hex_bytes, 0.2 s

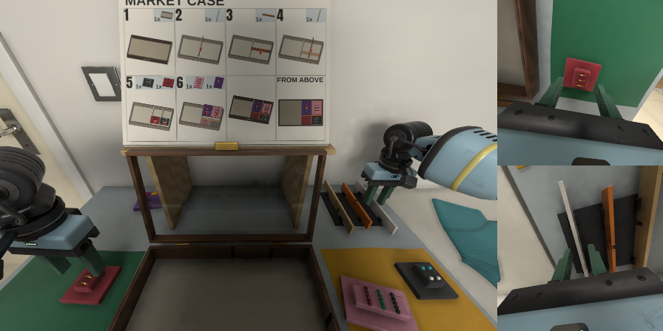R 381 384 413, -1 100 1, -100 -1 1, 30. L -322 349 192, -1 100 0, -100 -1 5, 60. Base. Head 0 32. Camera 419, 0 53 85, 100 0 0

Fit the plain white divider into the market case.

7FE8027FA800800800FFE80080080080080080074E800800800800800
